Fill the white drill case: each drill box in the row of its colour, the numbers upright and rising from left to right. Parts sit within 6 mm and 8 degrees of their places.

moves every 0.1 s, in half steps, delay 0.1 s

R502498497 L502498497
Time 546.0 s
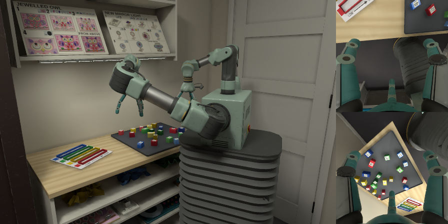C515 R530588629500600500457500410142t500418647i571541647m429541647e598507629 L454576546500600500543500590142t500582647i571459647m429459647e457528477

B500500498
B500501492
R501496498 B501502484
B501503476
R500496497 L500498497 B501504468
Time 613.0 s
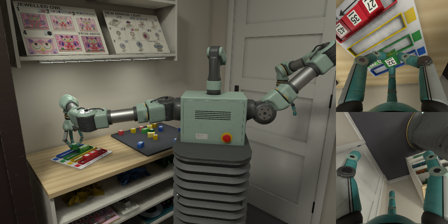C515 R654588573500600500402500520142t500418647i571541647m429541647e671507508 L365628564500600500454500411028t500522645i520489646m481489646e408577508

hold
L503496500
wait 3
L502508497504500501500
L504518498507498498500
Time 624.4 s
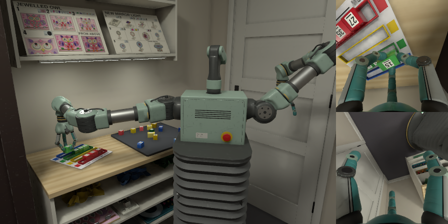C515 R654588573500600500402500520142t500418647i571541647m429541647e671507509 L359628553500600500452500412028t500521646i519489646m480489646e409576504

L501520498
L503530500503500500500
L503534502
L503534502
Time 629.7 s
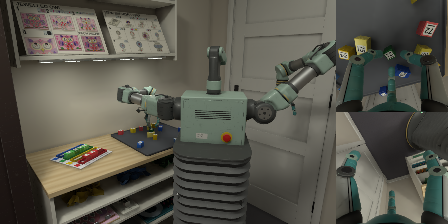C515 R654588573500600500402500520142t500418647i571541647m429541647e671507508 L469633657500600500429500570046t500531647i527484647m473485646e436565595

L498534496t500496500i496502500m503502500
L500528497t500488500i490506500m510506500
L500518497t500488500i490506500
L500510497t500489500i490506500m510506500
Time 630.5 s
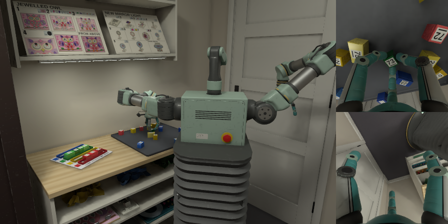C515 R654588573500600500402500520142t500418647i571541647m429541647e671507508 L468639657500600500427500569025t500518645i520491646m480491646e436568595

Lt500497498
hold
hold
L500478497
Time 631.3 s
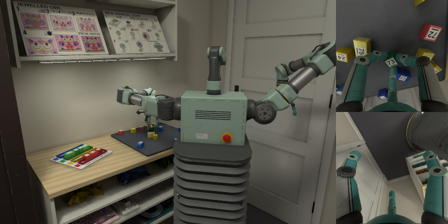C515 R654588573500600500402500520142t500418647i571541647m429541647e671507508 L468633657500600500428500569024t500518644i519491645m480491645e435566595

L407440427500538500500m510502496
L377464404500550500500
L365478394500556500500t500498499
L361486389500558500500
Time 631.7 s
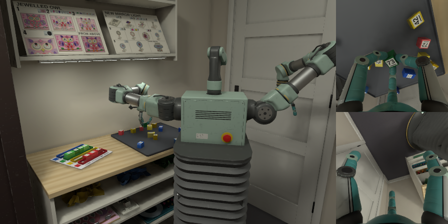C515 R654588573500600500402500520142t500418647i571541647m429541647e671507508 L454624646500600501443499582024t500518644i519491645m480491645e426561584

L361490389500560500500
L361494389499560502500
L361496389499560502500i490502496
L361498389497560500500
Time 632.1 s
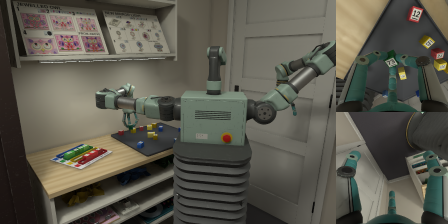C515 R654588573500600500402500520142t500418647i571541647m429541647e671507508 L432622630500600501471499596024t500518644i519491645m480491645e413565564

L361500389497560500500
L361502389499560502500
L361504389500560500500e485540395
L361506389500560500500e490532402
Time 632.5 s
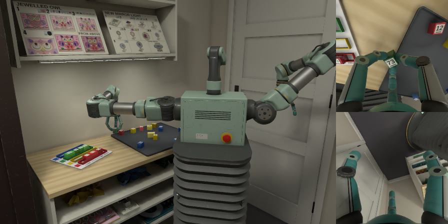C515 R654588573500600500402500520142t500418647i571541647m429541647e671507508 L407623611500600500506500600024t500518644i519491645m480491645e406573541

L364508391500560500500e494524415
L374510398499554502500
L388512409499548502500
L411514429499538502500
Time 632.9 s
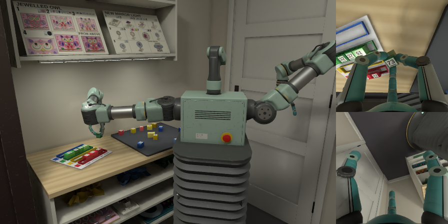C515 R654588573500600500402500520142t500418647i571541647m429541647e671507508 L389624597501600500532499595024t500518644i519491645m480491645e406576531

L436514446500530503500t500498500
L460512467i489502496
L477508480500512503500
L490504490
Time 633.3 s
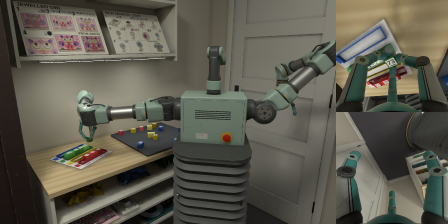C515 R654588573500600500402500520142t500418647i571541647m429541647e671507508 L378627589500600500547500588025t500518645i519491645m480491645e406576525

L496502495500502500500m511502496
hold
hold
hold
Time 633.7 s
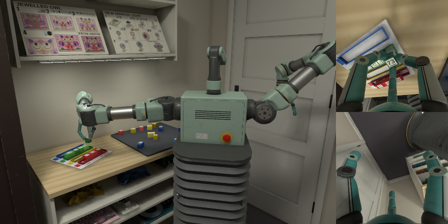C515 R654588573500600500402500520142t500418647i571541647m429541647e671507508 L377628589500600500548500588024t500518645i519491645m480491645e406576524

L501508496
L502522494
L500532490e501516496
L499536492e502518494
L499534492e501520498
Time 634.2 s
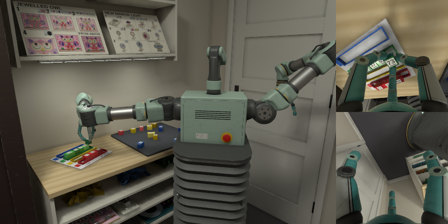C515 R654588573500600500402500520142t500418647i571541647m429541647e671507508 L377632588500600500547500588024t500518645i519491645m480491645e406577524

L499530494
L501524496
L501518498
L500514497t500498499i490502496
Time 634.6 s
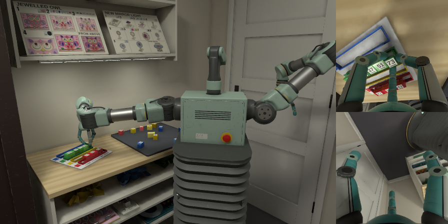C515 R654588573500600500402500520142t500418647i571541647m429541647e671507508 L377636587500600500547500588024t500518645i519491645m480491645e406579523

hold
L501502498
hold
hold
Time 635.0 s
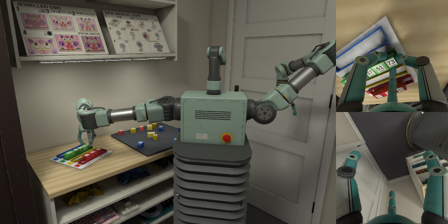C515 R654588573500600500402500520142t500418647i571541647m429541647e671507508 L377638587500600500547500588024t500518645i519491645m480491645e406580523

hold
L500498497t500499499i495501498m506501498
L500496497t500501500i500500501m501500500
Lt500502500i501499500m499499500
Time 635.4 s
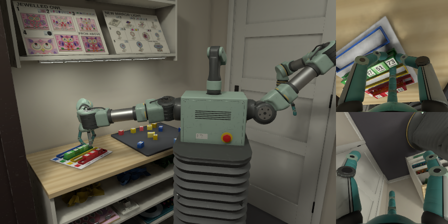C515 R654588573500600500402500520142t500418647i571541647m429541647e671507508 L377638587500600500547500588025t500518645i519491645m480491645e406580523

L501492498t500503500i502498500m498498500
L501476498t500504500i503498500m497498500
L506458502500502500500t500500501i500499500m500499500
L525446524500508500500t500507501i504497500m495496500
